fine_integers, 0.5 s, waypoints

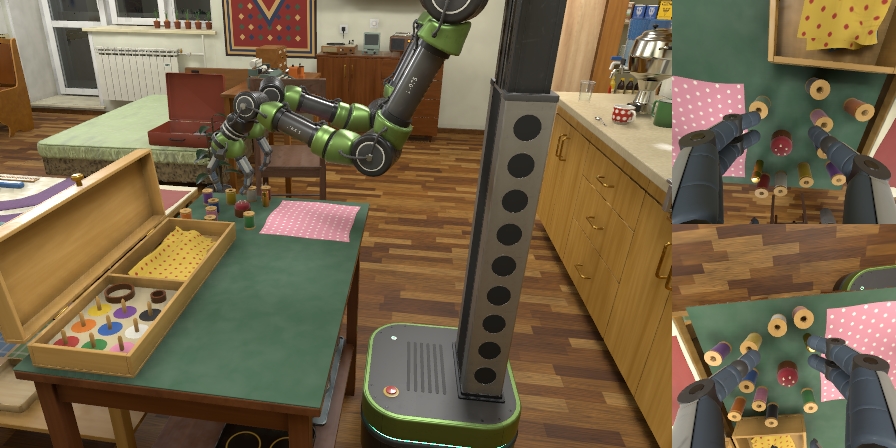R 623 -99 882, 0 1 -100, -100 1 0, 51, tips 0 -35 145, 12 34 147, -12 34 146. L 624 95 881, 0 0 -100, 100 -1 0, 52, tips 0 35 145, 12 -34 147, -12 -34 147. Base. Camera 174 1343 1371, 12 -90 -42, -99 -13 1
62305,-9916,88212,-22030,22319,81,5124,0,-3474,14520,1152,3359,14667,-1151,3360,14636,62442,9487,88142,22344,22077,20,5192,0,3549,14543,1152,-3351,14675,-1151,-3355,14706,0,0,0

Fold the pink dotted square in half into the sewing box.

42025,-9407,85293,-21890,22531,120,5201,0,-3560,14523,1151,3395,14672,-1151,3396,14641,42806,9836,85199,22516,21935,-53,5228,0,3556,14538,1151,-3302,14676,-1152,-3391,14711,-3,-10,1
